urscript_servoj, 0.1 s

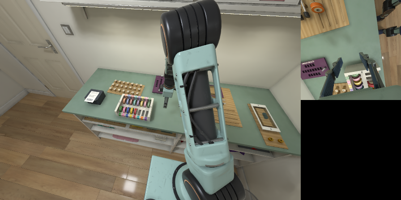R joints -36 36 -23 111 23 31 88, 495 140 941, 10 1 -99, -99 -1 -10, 66. Torso joints 434. Base. Camera -5 151 1564, 61 13 -78, 20 -98 0
servoj([-0.6283, 0.6327, -0.3986, 1.9405, 0.4071, 0.5430, 1.5299])
rq_move(133)
set_torso([0.434])
set_base([0.000, 0.000, 0.0000])

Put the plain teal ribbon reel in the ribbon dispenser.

servoj([-0.5113, 0.6380, -0.3900, 1.9324, 0.4073, 0.5394, 1.4273])
